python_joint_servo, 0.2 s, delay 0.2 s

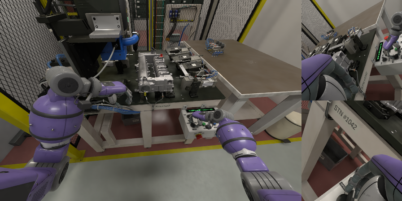R joints 33 23 -12 66 49 -57 -40, 518 -247 809, -1 0 -100, 83 55 -1, 25, tips 15 26 124, 24 68 125, 6 66 125, -10 40 60. L joints 29 27 1 132 55 -98 -7, 395 157 1096, 13 -12 -98, -73 66 -18, 21, tips 15 -29 124, 23 -65 125, 6 -65 125, -10 -40 66. Torso joints 528. Base. Head 6 45. Camera 98 8 1426, 70 7 -71, 10 -99 0
right.servo_j([0.583, 0.406, -0.211, 1.159, 0.851, -0.995, -0.696])
right.gripper.move(0.025)
right.move_thumb(0.015, 0.026, 0.124)
right.move_index(0.024, 0.068, 0.125)
right.move_middle(0.006, 0.066, 0.125)
right.move_ring(-0.010, 0.040, 0.060)
left.servo_j([0.509, 0.467, 0.017, 2.303, 0.963, -1.704, -0.124])
left.gripper.move(0.021)
left.move_thumb(0.015, -0.029, 0.124)
left.move_index(0.023, -0.065, 0.125)
left.move_middle(0.006, -0.065, 0.125)
left.move_ring(-0.010, -0.040, 0.066)
torso.move(0.528)
base.move(0.000, 0.000, 0.000)
head.move(0.105, 0.784)

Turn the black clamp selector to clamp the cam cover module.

right.servo_j([0.451, 0.144, -0.057, 1.383, -0.067, -1.047, 0.379])
right.gripper.move(0.008)
right.move_thumb(0.016, 0.035, 0.122)
right.move_index(0.023, 0.061, 0.123)
right.move_middle(0.006, 0.061, 0.123)
right.move_ring(-0.010, 0.041, 0.057)
left.servo_j([0.510, 0.467, 0.015, 2.303, 0.961, -1.704, -0.123])
left.move_thumb(0.016, -0.028, 0.124)
left.move_index(0.023, -0.064, 0.125)
left.move_ring(-0.010, -0.040, 0.065)
